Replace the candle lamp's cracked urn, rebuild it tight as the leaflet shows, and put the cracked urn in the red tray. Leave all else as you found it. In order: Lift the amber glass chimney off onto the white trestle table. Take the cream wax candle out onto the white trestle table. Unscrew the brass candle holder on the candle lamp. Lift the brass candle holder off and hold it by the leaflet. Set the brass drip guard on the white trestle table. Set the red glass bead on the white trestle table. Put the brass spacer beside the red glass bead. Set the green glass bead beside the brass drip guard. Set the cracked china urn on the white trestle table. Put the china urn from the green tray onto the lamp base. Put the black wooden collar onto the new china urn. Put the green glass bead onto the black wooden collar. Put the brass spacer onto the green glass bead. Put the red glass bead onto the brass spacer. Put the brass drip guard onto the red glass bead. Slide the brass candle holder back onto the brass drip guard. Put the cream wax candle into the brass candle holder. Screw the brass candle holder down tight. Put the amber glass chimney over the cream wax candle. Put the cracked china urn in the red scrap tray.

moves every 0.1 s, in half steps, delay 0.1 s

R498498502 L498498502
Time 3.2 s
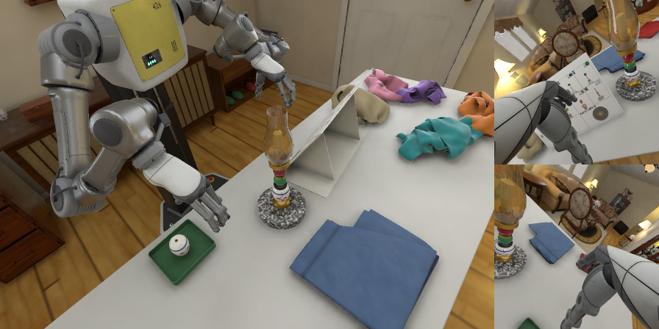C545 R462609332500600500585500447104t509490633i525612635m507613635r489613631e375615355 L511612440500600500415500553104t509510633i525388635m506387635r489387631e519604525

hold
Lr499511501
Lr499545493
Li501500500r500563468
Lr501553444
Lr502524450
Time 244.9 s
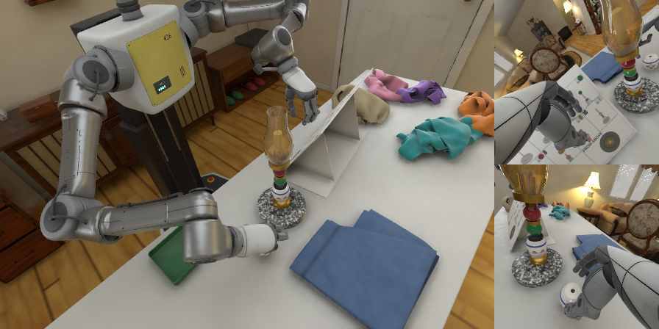C545 R493654336498591541600500505063t512512634i526591635m507591635r489544571e384614336 L531619421500600500434500575038t514476634i526423635m507422635r489456571e542565526

R498538502
R500528504t500503500i500498500m500498500
R500518502t501506500i500495500m500495500
R498510502i500495500m500495500
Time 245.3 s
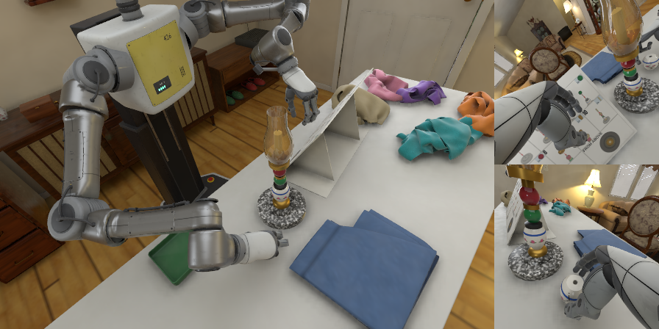C545 R493662336498591541600500505061t512513634i526590635m507590635r489544571e384617337 L531619421500600500434500575038t514476634i526423635m507422635r489456571e542565526

Rt501504500i500495500m500495500
Rt500499500i500495500m500495500
R500498502i500495500m500495500
Rt500499500i499500500m500499500
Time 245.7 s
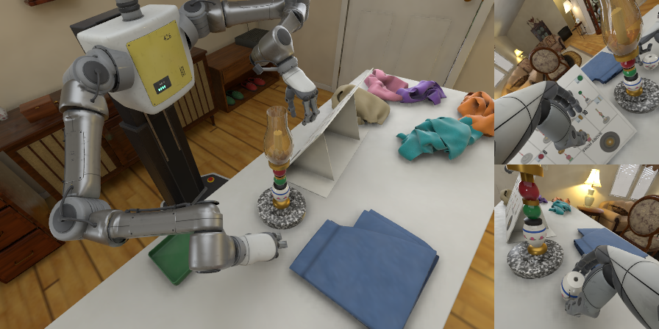C545 R493663335498591541600500505052t513515634i526583635m507584636r489544571e384617338 L531619421500600500434500575038t514476634i526423635m507422635r489456571e542565526

Rt501508499i499499500m500498499
Rt501516498i499496499m500496498r500500497
Rt501518498i499492499m499492498
Rt501516498i499491499r500500497
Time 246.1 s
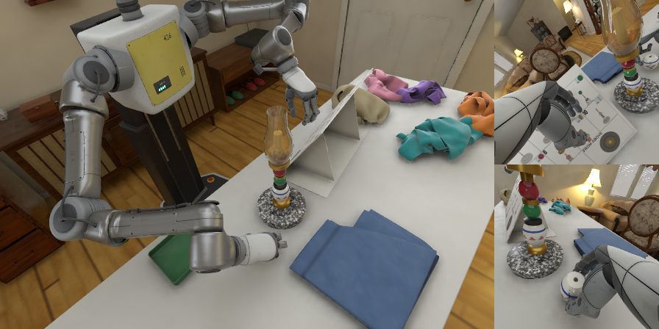C545 R493663335498591541600500505049t513518634i525583635m507583635r489544569e384617338 L531619421500600500434500575038t514476634i526423635m507422635r489456571e542565526

Rt501516498i499490499m500490498r500500497
Rt501517498r500500497
R500494500t500517498r500500497
R503474492t500518497r500501497
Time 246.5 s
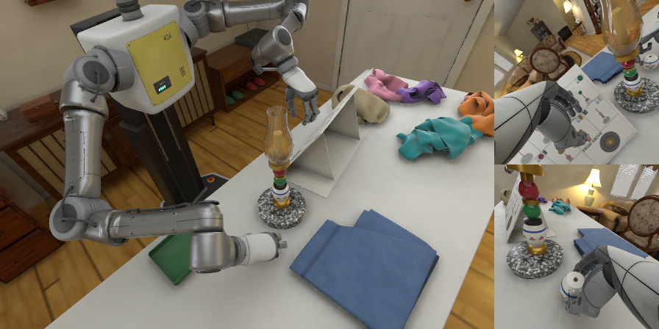C545 R493663335498591541600500505048t513517634i525582635m507582635r489544565e384617337 L531619421500600500434500575038t514476634i526423635m507422635r489456571e542565526

R505452480500504500500t500518497r500501497
R508456469500516500500t500518497r500501497
R513472459500530500500t500518497r500501498
R516484449500536500500t500518497r500501498
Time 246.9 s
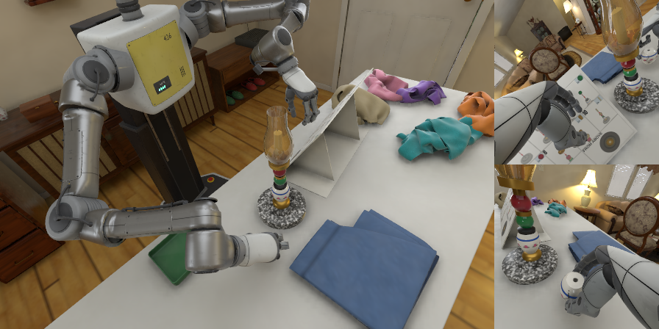C545 R494656330501591541600500496048t513517634i525582635m507582635r489545562e385613336 L531619421500600500434500575038t514476634i526423635m507422635r489456571e542565526

R518490441500536500500t500518497r500501499
R521492435500536500500t500518497i500492499
R521492435498538500500t500518497
R521492437498538498500t500518497
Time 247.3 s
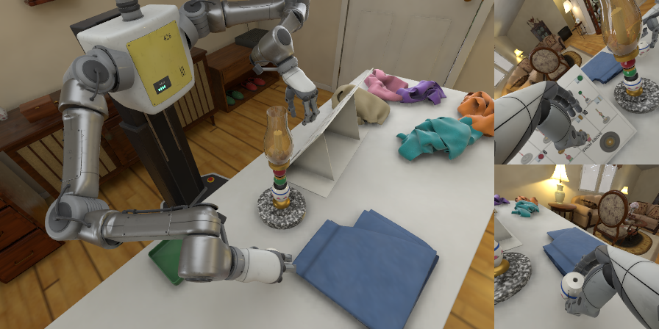C545 R499654316512591540595501469048t513517634i526582635m507582635r489546560e387613335 L531619421500600500434500575038t514476634i526423635m507422635r489456571e542565526

R521490437498536498500t500518497
R519490435498536500500t500518497
R521492435498538500500t500518497
R523492435498538500500t500518497
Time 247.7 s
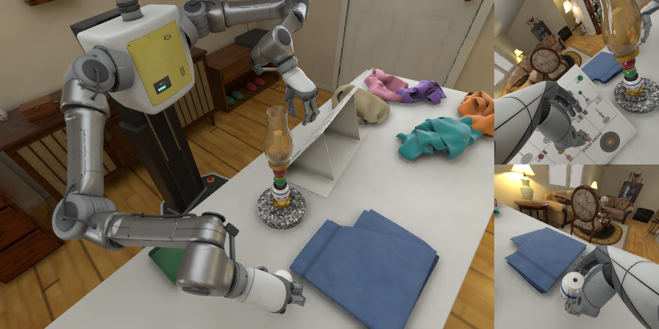C545 R504653301523591535583501444048t513517634i526582635m507582635r489546560e392613336 L531619421500600500434500575038t514476634i526423635m507422635r489456571e542565526

R521492437498538500500t500518497
R521492437498538500500t500518497
R521492437496538500500t500518497
R523492437496536500500t500518497
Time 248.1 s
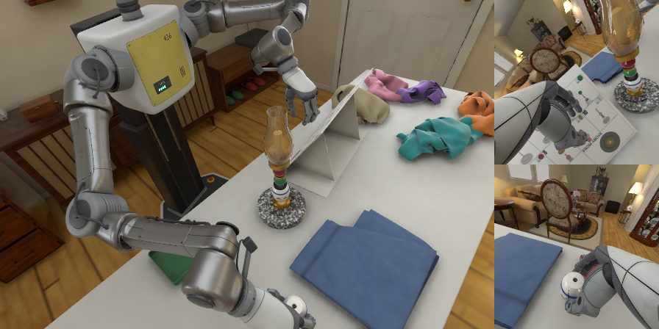C545 R509652286531591528564501423048t513517634i526582635m507582635r489546560e401612337 L531619421500600500434500575038t514476634i526423635m507422635r489456571e542565526

R523492437498536500500t500518497
R520492439498538500500t500518497
R520492441498538500500t500518497m500492499
R518496449496538502500t500518497
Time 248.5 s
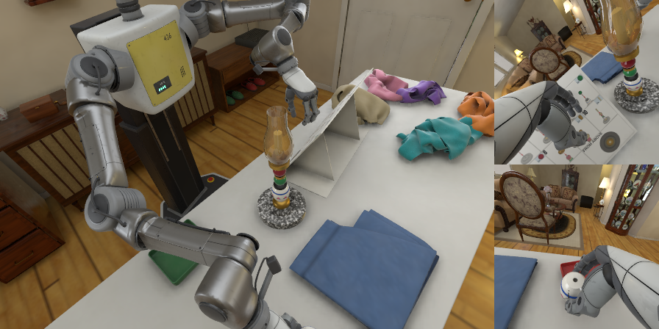C545 R513651273537591519544501410048t513517634i526582635m507582635r489546560e411610339 L531619421500600500434500575038t514476634i526423635m507422635r489456571e542565526

R517502459496534502500t500518496
R512514469498522500500t500518497m499492498
R508522477498510500500t500518497
R503516488t500517497i499491498
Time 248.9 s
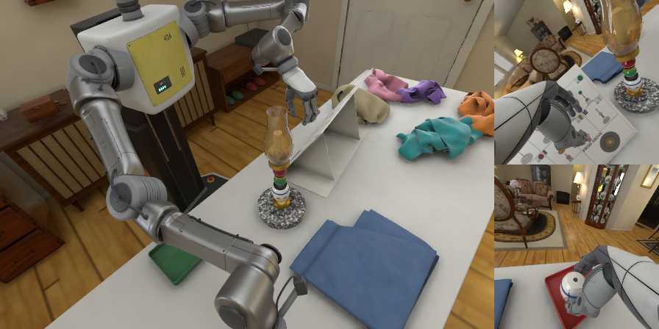C545 R517653261540591510522501402048t513518634i526582636m507582636r489546560e427604343 L531619421500600500434500575038t514476634i526423635m507422635r489456571e542565526

Rt500517497
Rt500517497
Rt499518497
Rt499518497
